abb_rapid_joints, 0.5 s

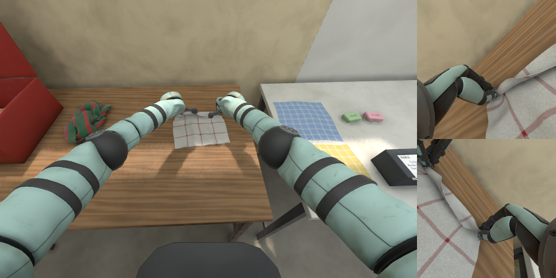R joints 77 2 -59 9 56 -28 32, 724 -49 819, 20 4 -98, 96 17 20, 0, tips 12 32 105, 18 40 105, 4 38 105. L joints 70 16 -58 32 35 -48 73, 728 135 819, 19 3 -98, -97 -15 -20, 0, tips 17 -31 104, 18 -42 105, 4 -32 102. Torso joints 256. Base. Head 0 46. Camera 133 0 1375, 61 0 -79, 0 -100 0
T_ROB_R: MoveAbsJ [77.5,2.4,-58.7,9.3,55.8,-27.8,31.7], vmax, fine, tool0;
T_ROB_R: g_MoveTo 0.0;
T_ROB_R: Set_thumb [12.0,31.5,104.5];
T_ROB_R: Set_index [17.8,40.0,104.8];
T_ROB_R: Set_middle [3.7,37.9,104.7];
T_ROB_L: MoveAbsJ [70.5,15.9,-58.2,32.5,35.5,-48.5,73.1], vmax, fine, tool0;
T_ROB_L: g_MoveTo 0.0;
T_ROB_L: Set_thumb [17.1,-30.5,103.9];
T_ROB_L: Set_index [18.2,-41.8,105.4];
T_ROB_L: Set_middle [4.2,-32.2,101.7];
Set_torso [255.8];
Set_base [0.0,0.0,0.0];
Set_head [0.0,45.8];

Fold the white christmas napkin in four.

T_ROB_R: MoveAbsJ [76.8,4.6,-60.0,13.6,54.5,-29.6,35.6], vmax, fine, tool0;
T_ROB_R: g_MoveTo 32.7;
T_ROB_R: Set_thumb [12.3,13.3,104.1];
T_ROB_R: Set_index [18.2,63.0,105.3];
T_ROB_R: Set_middle [3.6,62.0,105.6];
T_ROB_L: MoveAbsJ [70.4,16.3,-58.2,32.9,35.6,-48.7,72.9], vmax, fine, tool0;
T_ROB_L: g_MoveTo 33.8;
T_ROB_L: Set_thumb [13.0,-13.4,104.5];
T_ROB_L: Set_index [17.5,-65.4,105.6];
T_ROB_L: Set_middle [3.1,-62.7,105.3];
Set_base [0.1,-0.2,0.0];
